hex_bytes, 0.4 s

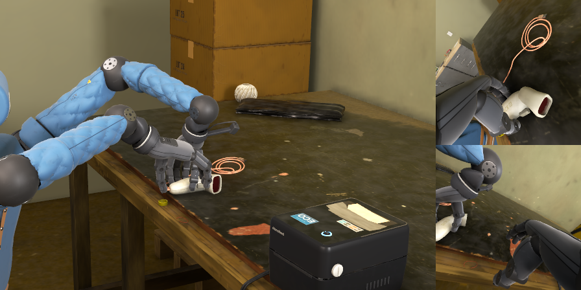R -67 564 1548, 18 96 22, 96 -22 19, 77, tips 16 0 123, 28 93 125, 6 93 124, -17 93 121. L -67 645 1758, -6 97 -22, 43 -18 -88, 47, tips 17 -14 124, 26 -78 125, 6 -78 125, -15 -74 121. Camera 670, 1 29 96, 100 -2 0

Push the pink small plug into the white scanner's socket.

8008008008008008003418008008008008008008008008008008008007EF81C7968008008006DD8008008008008008008007F38007FE7DB800
